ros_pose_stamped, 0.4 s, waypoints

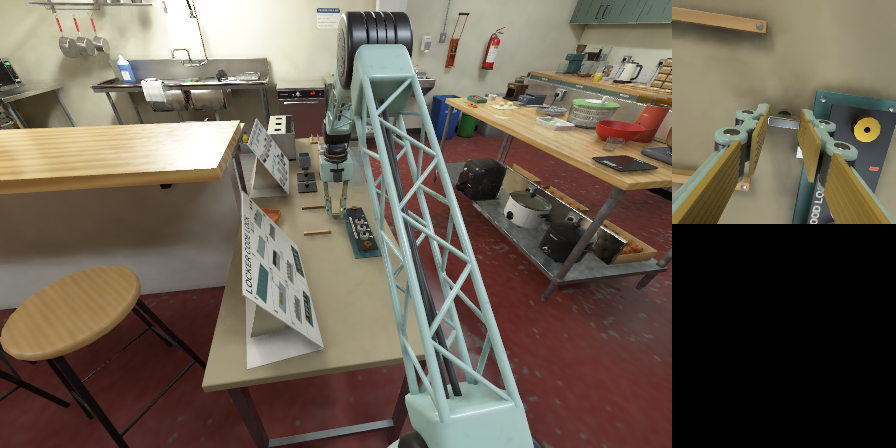R 892 -333 37, 0 0 -100, -38 -92 0, 35. Base. Head -31 36. Camera 55 165 680, 69 -41 -59, -51 -86 0
pose: {position: {x: 0.8920, y: -0.3328, z: 0.0373}, orientation: {x: -0.981, y: 0.195, z: 0.000, w: 0.000}}
gripper: {position: 0.0346}
base: {forward: 0.0000, left: 0.0000, turn_left: 0.000}
head: {pan: -0.538, tilt: 0.628}

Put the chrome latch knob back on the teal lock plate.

pose: {position: {x: 0.8899, y: -0.3353, z: 0.0573}, orientation: {x: -0.981, y: 0.195, z: -0.001, w: 0.000}}
gripper: {position: 0.0004}
